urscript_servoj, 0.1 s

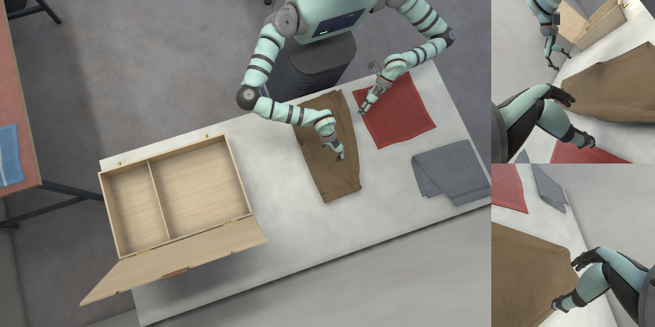R joints 74 62 -65 108 75 -68 55, 556 -160 942, 9 -10 -99, 86 52 2, 65, tips 13 1 105, 18 78 106, 3 78 105. L joints 50 54 -50 134 64 -75 60, 403 61 920, 9 -13 -99, -68 72 -16, 67, tips 13 1 105, 18 -79 106, 4 -79 105. Torso joints 235. Base. Camera 743 -608 2243, -19 7 -98, 32 95 1
servoj([1.2836, 1.0830, -1.1383, 1.8780, 1.3117, -1.1920, 0.9531]) # right
rq_move(50) # right
set_thumb([0.013, 0.001, 0.105]) # right
set_index([0.018, 0.078, 0.106]) # right
set_middle([0.003, 0.078, 0.105]) # right
servoj([0.8690, 0.9348, -0.8731, 2.3404, 1.1115, -1.3074, 1.0409]) # left
rq_move(43) # left
set_thumb([0.013, 0.001, 0.105]) # left
set_index([0.018, -0.079, 0.106]) # left
set_middle([0.004, -0.079, 0.105]) # left
set_torso([0.235])
set_base([0.000, 0.000, 0.0000])

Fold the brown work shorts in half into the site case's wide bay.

servoj([1.2472, 1.1229, -1.1322, 1.9205, 1.2806, -1.2053, 1.0725]) # right
rq_move(34) # right
set_thumb([0.013, -0.002, 0.105]) # right
set_index([0.018, 0.080, 0.105]) # right
set_middle([0.003, 0.081, 0.105]) # right
servoj([0.9232, 0.8443, -0.9026, 2.2806, 1.0800, -1.4593, 1.2226]) # left
rq_move(28) # left
set_thumb([0.013, 0.003, 0.105]) # left
set_index([0.018, -0.081, 0.106]) # left
set_middle([0.004, -0.081, 0.105]) # left
